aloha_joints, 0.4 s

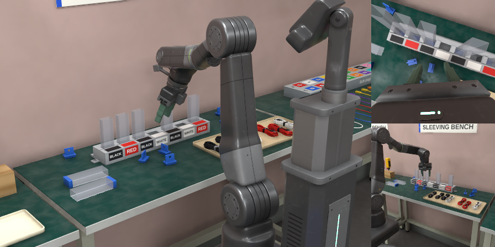R joints 10 20 81 15 58 -40, 570 -100 135, 38 16 -91, 41 -91 1, 55. Torso joints 227. Base. Camera -789 907 739, 73 -59 -35, -63 -77 -1
[0.168, 0.356, 1.419, 0.265, 1.021, -0.691, 0.50, 0.227, 0.000, 0.000, 0.000]

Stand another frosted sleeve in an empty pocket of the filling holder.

[-0.147, 0.381, 1.429, 0.069, 1.229, -0.664, 0.50, 0.227, 0.000, 0.000, 0.000]
